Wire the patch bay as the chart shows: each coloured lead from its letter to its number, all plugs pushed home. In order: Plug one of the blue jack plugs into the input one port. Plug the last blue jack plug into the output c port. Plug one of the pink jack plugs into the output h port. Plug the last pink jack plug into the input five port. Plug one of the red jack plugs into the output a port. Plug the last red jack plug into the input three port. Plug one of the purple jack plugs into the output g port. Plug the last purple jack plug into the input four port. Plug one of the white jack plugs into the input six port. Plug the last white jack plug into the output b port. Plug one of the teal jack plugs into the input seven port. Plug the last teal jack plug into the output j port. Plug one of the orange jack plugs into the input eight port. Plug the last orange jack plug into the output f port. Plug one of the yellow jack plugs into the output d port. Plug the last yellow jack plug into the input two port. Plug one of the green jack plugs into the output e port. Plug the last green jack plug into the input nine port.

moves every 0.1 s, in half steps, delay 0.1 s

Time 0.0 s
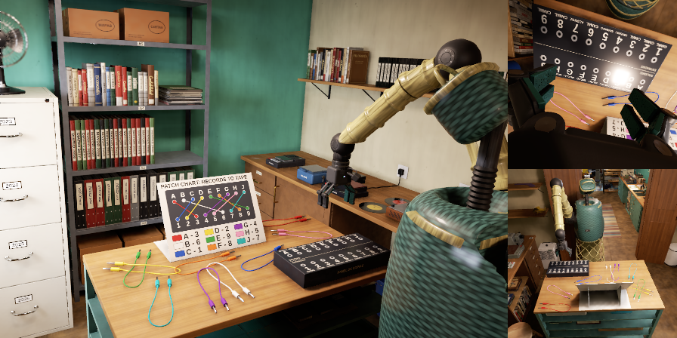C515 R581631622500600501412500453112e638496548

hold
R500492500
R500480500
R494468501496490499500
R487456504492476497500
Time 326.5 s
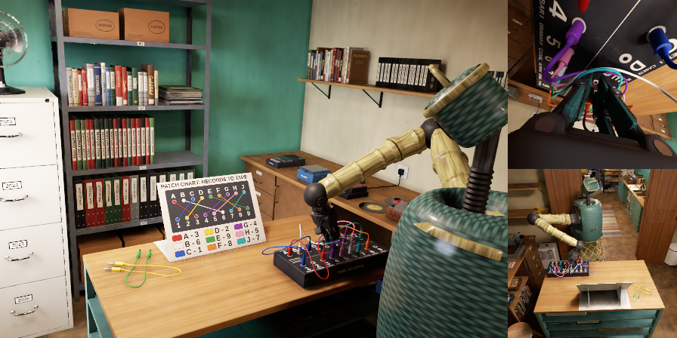C515 R580660617539582541427500569012e662557616

R506498523
R508500530e516510500
R506500523e514508500
R504498515e508506501
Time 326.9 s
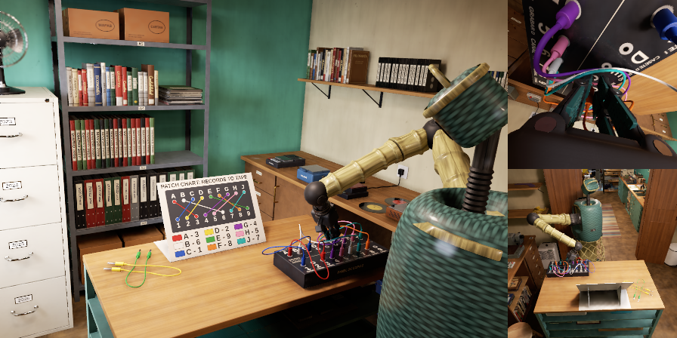C515 R581660623539582541428500569012e665559616

hold
R500498500
hold
hold
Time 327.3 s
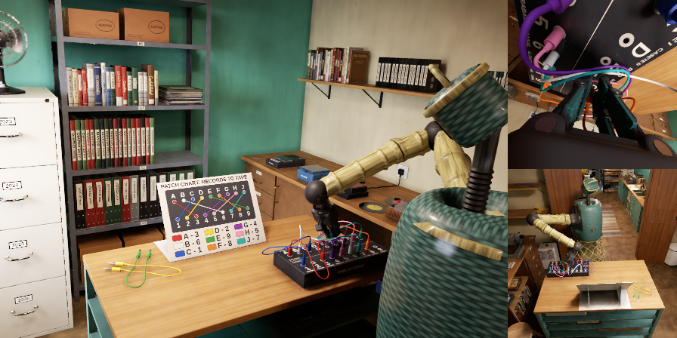C515 R582660624539582541427500569012e666559616

hold
R500500498
R500502498
R500504498
R500506500
R500506500
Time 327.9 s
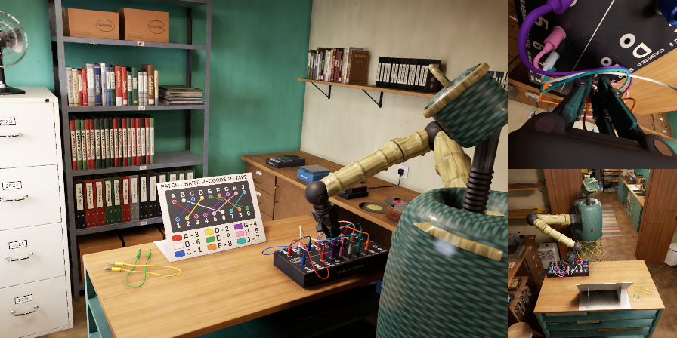C515 R582661624539582541427500569012e666559616

R500506498
R500506498
R500506498
hold
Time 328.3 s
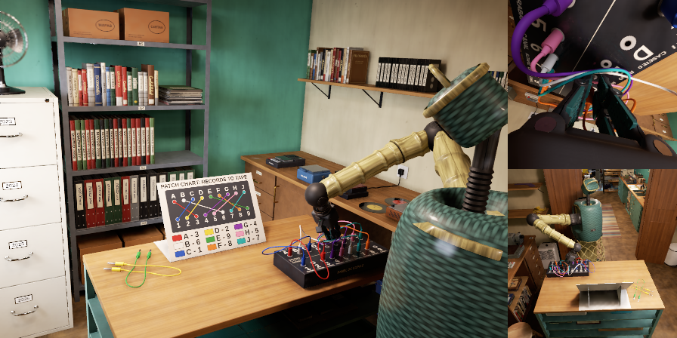C515 R582662624539582541427500569012e665560617

R498502500
hold
hold
hold
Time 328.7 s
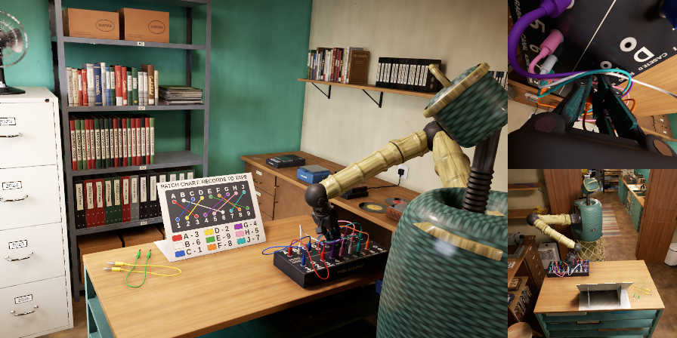C515 R582663624540582541428501569012e665560617

R500502498493500507500
R498504498485500516500
R498504500480500521500
R498504500478500523500e573542497
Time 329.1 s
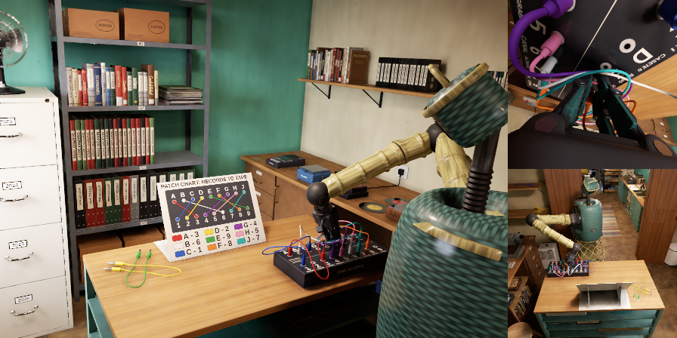C515 R582663624534587535428500569012e673563616

R498506500476500525500
R500508500474500526500
R498508502476500525500
R498510500480500521500
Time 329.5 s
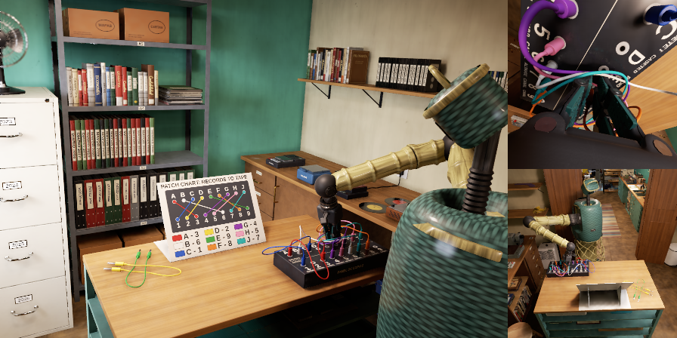C515 R582664624518596519428500569012e687572615

R498514500486500514500
R498522500491500509500
R498526500
R498528500495498503500
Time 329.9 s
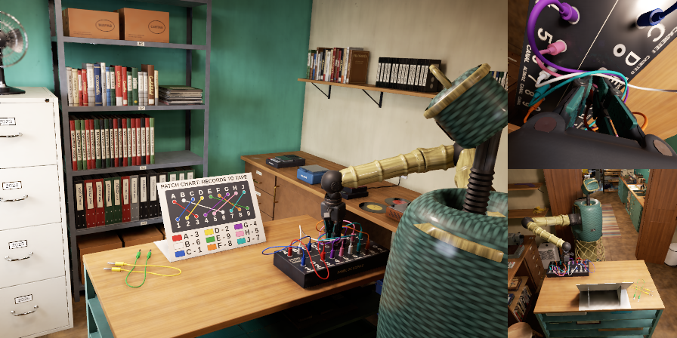C515 R583664624511599512428500570012e692575615

R498528502
R496524501
R496518499497500504500
hold
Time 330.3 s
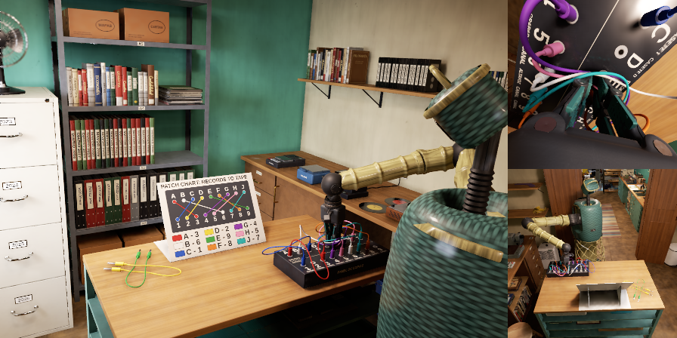C515 R583667624511599511428500570012e691575615

hold
R498502502500500500500
hold
hold
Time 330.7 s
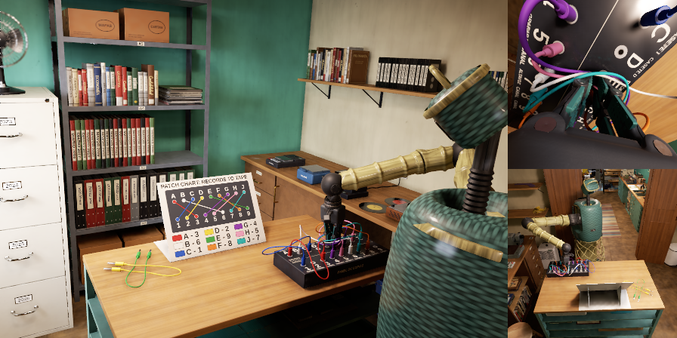C515 R583667624512599511428501570012e691575615

hold
R498500500500500500500
hold
hold
